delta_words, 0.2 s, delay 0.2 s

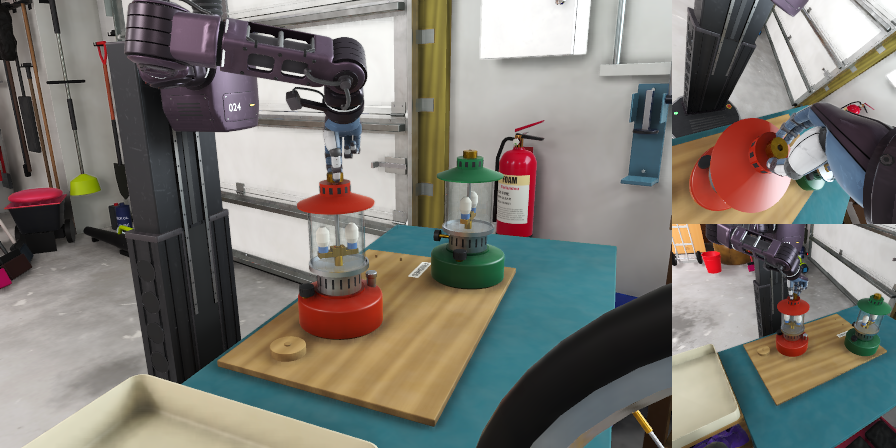R -8 170 900, -1 100 0, -6 -1 100, 28, tips 13 19 104, 20 59 105, 5 60 105, -8 33 55, -18 33 49. Base. Camera 1281, -1 28 96, 100 4 0

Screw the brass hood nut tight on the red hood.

R left 1 cw 3 close 9t500504500i500495500m500495500r500500500l500500499 B500500500
